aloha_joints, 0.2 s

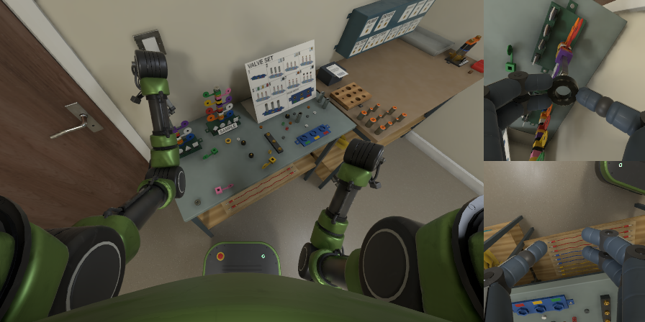R joints 20 -3 137 -29 -102 -147, 384 -390 914, 0 0 -100, -38 93 0, 38, tips 0 -28 145, 12 27 147, -12 27 147. L joints 4 35 102 -29 -104 -149, 636 309 1016, 0 0 -100, 64 77 0, 22, tips 0 20 129, 12 -20 131, -12 -19 131. Torso joints 562. Base. Head 0 60. Camera 100 0 1551, 50 0 -87, 0 -100 0
[0.066, 0.608, 1.773, -0.504, -1.820, -2.596, 0.18, 0.000, 0.020, 0.129, 0.012, -0.020, 0.131, -0.012, -0.019, 0.131, 0.358, -0.045, 2.384, -0.507, -1.786, -2.569, 0.30, 0.000, -0.028, 0.145, 0.012, 0.027, 0.147, -0.012, 0.027, 0.147, 0.562, 0.000, 0.000, 0.000, -0.001, 1.047]

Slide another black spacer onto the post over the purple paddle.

[0.064, 0.604, 1.766, -0.504, -1.812, -2.590, 0.06, 0.000, 0.013, 0.125, 0.012, -0.013, 0.128, -0.012, -0.012, 0.128, 0.358, -0.045, 2.384, -0.507, -1.786, -2.569, 0.30, 0.000, -0.028, 0.145, 0.012, 0.027, 0.147, -0.012, 0.027, 0.147, 0.562, 0.000, 0.000, 0.000, -0.001, 1.047]
